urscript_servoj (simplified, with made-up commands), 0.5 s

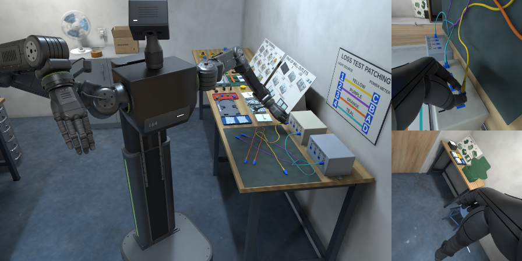R joints 33 123 0 121 -63 70 -153, 359 -349 483, 0 0 -100, 100 0 0, 81, tips 13 -10 103, 18 89 104, 3 90 105, -11 90 102, -24 88 86. L joints 83 120 -146 70 42 45 -15, 109 721 53, 35 62 -70, -88 48 -1, 1, tips 12 -28 105, 13 -48 106, 6 -37 56, -8 -35 49, -18 -34 45. Torso joints 759. Base. Camera 967 -453 836, -71 48 -52, 57 82 -1
right: servoj([0.5758, 2.1523, -0.0041, 2.1152, -1.0922, 1.2173, -2.6647])
right: rq_move(0)
right: set_thumb([0.013, -0.010, 0.103])
right: set_index([0.018, 0.089, 0.104])
right: set_middle([0.003, 0.090, 0.105])
right: set_ring([-0.011, 0.090, 0.102])
right: set_little([-0.024, 0.088, 0.086])
left: servoj([1.4473, 2.0934, -2.5527, 1.2294, 0.7291, 0.7781, -0.2660])
left: rq_move(251)
left: set_thumb([0.012, -0.028, 0.105])
left: set_index([0.013, -0.048, 0.106])
left: set_middle([0.006, -0.037, 0.056])
left: set_ring([-0.008, -0.035, 0.049])
left: set_little([-0.018, -0.034, 0.045])
set_torso([0.759])
set_base([0.000, 0.000, 0.0000])

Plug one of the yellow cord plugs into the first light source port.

right: servoj([0.5774, 2.1508, -0.0062, 2.1175, -1.0944, 1.2168, -2.6632])
left: servoj([1.5608, 2.1032, -2.5550, 1.1427, 0.5577, 0.7846, -0.1259])
left: rq_move(255)
left: set_thumb([0.013, -0.036, 0.103])
left: set_index([0.015, -0.040, 0.103])
left: set_ring([-0.009, -0.035, 0.049])
left: set_little([-0.018, -0.034, 0.046])
set_base([0.000, 0.000, -0.0002])
